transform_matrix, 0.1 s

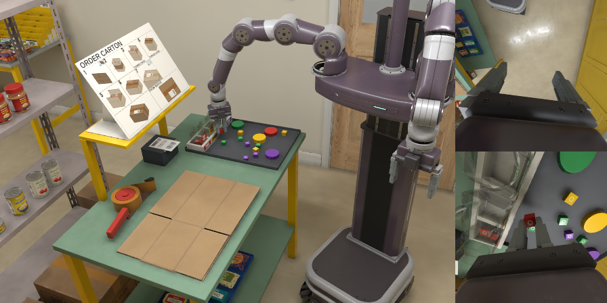R 236 -615 66, 0 1 -100, -84 55 1, 21. L 399 303 304, 0 0 -100, 0 100 0, 94. Base. Camera 1380 639 1080, -57 -61 -56, -69 72 -8
right matrix: -0.549 -0.836 -0.004 0.236 -0.836 0.549 0.006 -0.615 -0.003 0.007 -1.000 0.066; gripper: 0.021
left matrix: -1.000 0.000 -0.002 0.399 0.000 1.000 0.000 0.303 0.002 0.000 -1.000 0.304; gripper: 0.094
base: 0.000 0.000 0.000

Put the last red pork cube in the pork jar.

right matrix: -0.791 -0.611 0.002 0.246 -0.611 0.791 -0.009 -0.619 0.004 -0.008 -1.000 0.087; gripper: 0.000
left matrix: -1.000 0.000 -0.001 0.399 0.000 1.000 -0.001 0.302 0.001 -0.001 -1.000 0.304
